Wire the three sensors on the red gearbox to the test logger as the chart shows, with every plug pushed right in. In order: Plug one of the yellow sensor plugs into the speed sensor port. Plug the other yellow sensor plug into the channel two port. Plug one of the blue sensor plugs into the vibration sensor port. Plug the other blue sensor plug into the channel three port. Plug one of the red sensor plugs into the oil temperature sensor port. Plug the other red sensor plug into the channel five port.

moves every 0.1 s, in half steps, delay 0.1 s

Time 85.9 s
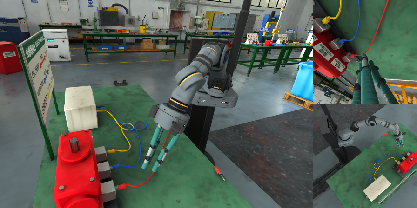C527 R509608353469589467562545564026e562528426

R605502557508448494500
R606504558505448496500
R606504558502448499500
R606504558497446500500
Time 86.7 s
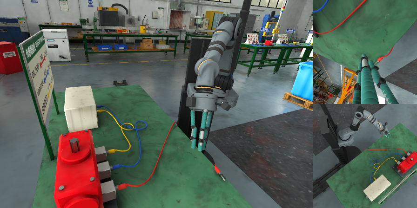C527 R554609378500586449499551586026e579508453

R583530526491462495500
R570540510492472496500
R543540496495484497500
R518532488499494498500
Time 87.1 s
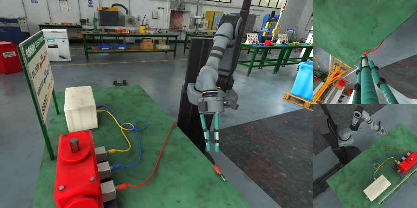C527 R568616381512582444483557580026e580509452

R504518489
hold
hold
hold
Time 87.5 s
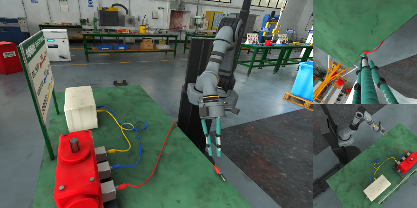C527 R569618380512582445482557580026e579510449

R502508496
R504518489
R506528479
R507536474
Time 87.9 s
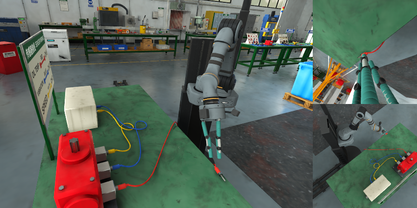C527 R569622377513582445482557580026e578512445

R506538475
R505534478
R505524483
R502516490
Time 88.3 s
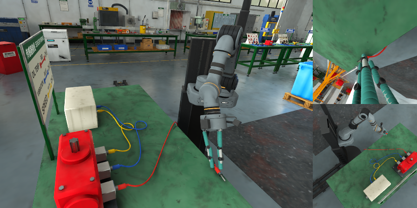C527 R571630372513582445482557580026e577518438

hold
R500500497
hold
R500500500
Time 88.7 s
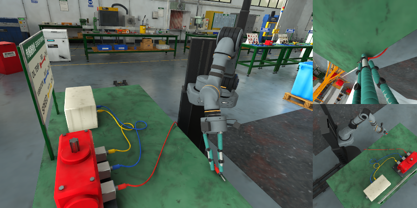C527 R571630371512582445482557580026e577518438

R500500500500500500474
R500502500
R500504500
R500504500
hold
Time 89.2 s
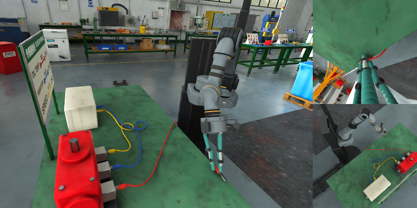C527 R571631372512582445482557580018e577519437

hold
hold
hold
hold
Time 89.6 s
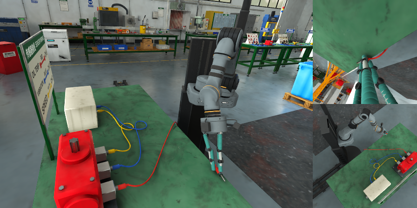C527 R571631372512582444482557580017e577519437

hold
hold
hold
hold
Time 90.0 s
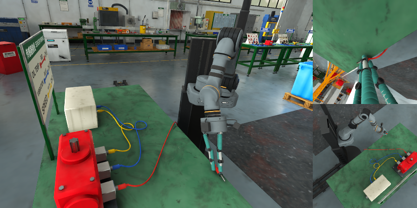C527 R571631372512582444482557580017e577519437

R500500500
R498486501
R494470505500502500500
R483450517500506500500
R467440529500510500500
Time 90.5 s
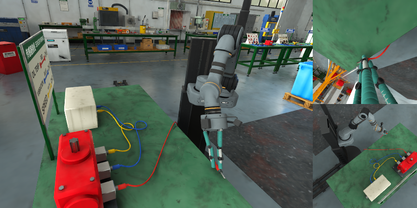C527 R569624373511582444484557581017e578514442

R442448552502518499500
R421464571502524499500
R412480582502526499500e489484553
R410494586502526499500e490496542
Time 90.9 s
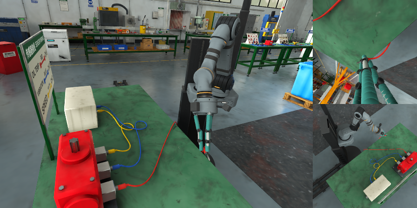C527 R553615387502582443497557582017e577508455

R408500587503526500500e492502535
R408500587503526500500e489504532
R409500588503528500500e484500531
R409500588503528500500e474500529
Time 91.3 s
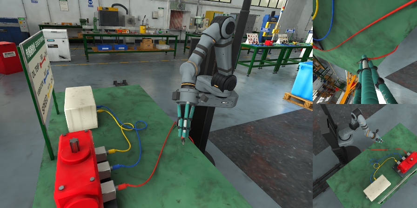C527 R533615406491582444514557581017e574508462

R407500588503528500500
R405498587503526500500
R407498585503526500500
R407498585502528499500
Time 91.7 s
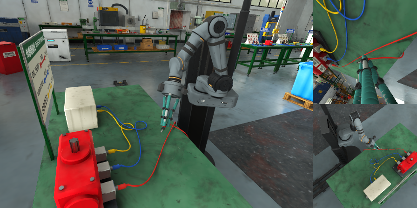C527 R513614425480583448530556578017e565508468

R410498586502528499500
R408498587503526500500
R408498584501526502500
R408496584501528502500
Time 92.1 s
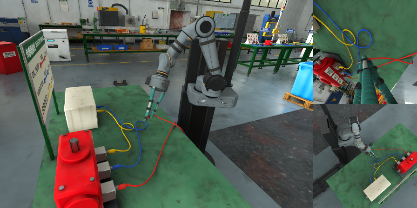C527 R492614443471584453545555570017e554510474

R410496586501528502500
R408496587503526500500
R407496585503526500500
R407496585501528502500
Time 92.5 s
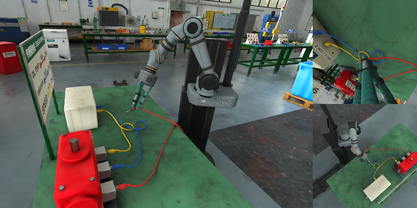C527 R472613462463584461559554561017e542512481

R408496584500528503500
R408496584500526503500
R408496584501526502500
R408496584501526502500
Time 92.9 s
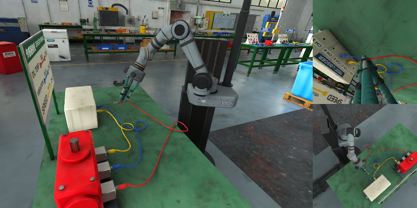C527 R452613481457585469570553548017e530516489

R406500581501524502500
R405506574501520502500
R412518553500514503500
R423528529
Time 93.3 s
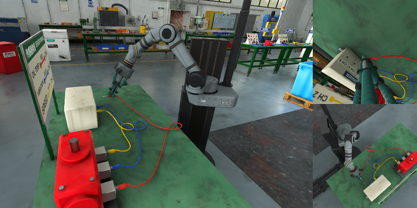C527 R432615496454585476577552537017e515523497

R445530505
R467524494
R485512491
hold
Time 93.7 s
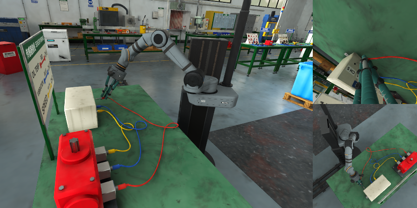C527 R423620497452585476576553537017e508528499

hold
hold
hold
R496500498
R492500496498500501500
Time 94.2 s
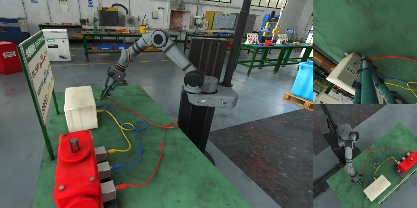C527 R423620497452584476576554537017e508528499

R491500495
R491498495
R489498496501500502500
R489500496
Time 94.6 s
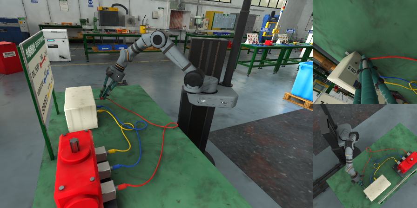C527 R421619496451584476576554537017e506529499

R491500495
R491500495
R489500496
R489500496
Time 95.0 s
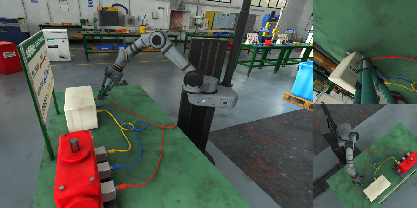C527 R419620495451584476576554537017e505530498

R489500496
R489500493
R487500493500500500500
R484500493500500500500
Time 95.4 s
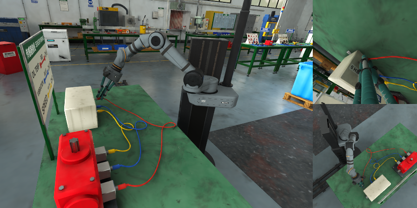C527 R417620494452584476576554537017e503531498

R487500493
R487500493
R480500491
R478500489
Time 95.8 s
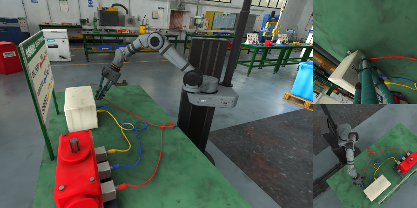C527 R416620494453585476577553537017e502532499

R476500489
R474500487
R478500489
R480500491500500503500
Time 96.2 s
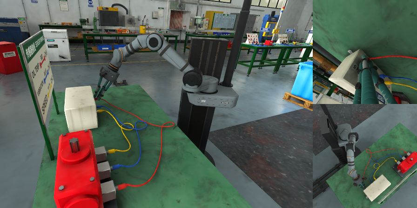C527 R413620492453585477577553537017e500533498

R487498493
R492500496
R496500498
R502498499
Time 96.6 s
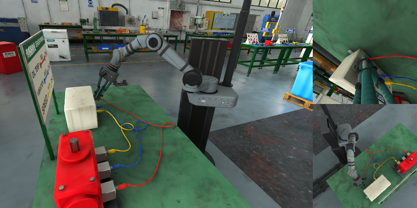C527 R413620492452585477576553537017e501533498

R503498500
hold
hold
R503500500500500500510
hold
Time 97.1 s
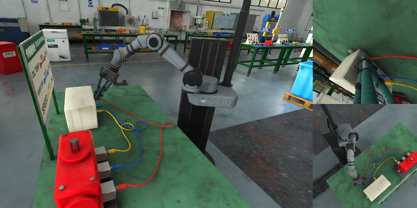C527 R413620492451584477576554536017e501532498

hold
hold
hold
hold
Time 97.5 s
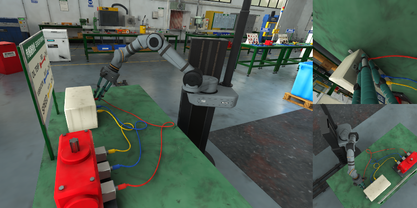C527 R414620492452584477576554536027e502532498

R501494502
R508486504
R516474507
R524460511
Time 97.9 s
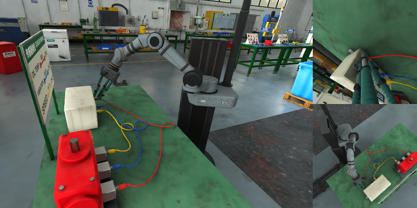C527 R415617493451584477576554536028e504530498

R531446516
R541432519
R543426522
R539432520500500497500
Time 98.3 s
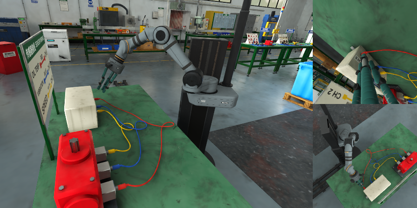C527 R423602497451584477575555536028e513521498

R531448516
R522464511
R512478506
hold
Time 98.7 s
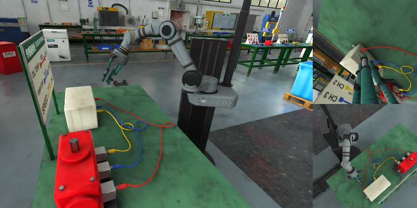C527 R429593500452584477576554536028e518517498

R500498500
hold
hold
hold
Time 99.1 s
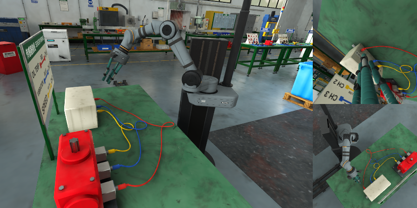C527 R429593500452585477576553536028e518517498

hold
hold
hold
hold
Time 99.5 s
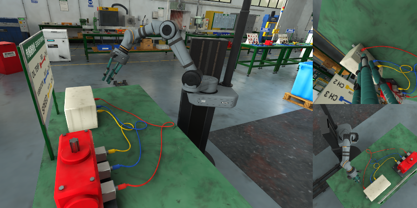C527 R429593500452585477576553537028e518517498

hold
hold
hold
hold
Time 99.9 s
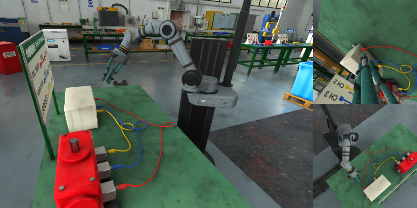C527 R429593500452585477576553537028e518517498

done
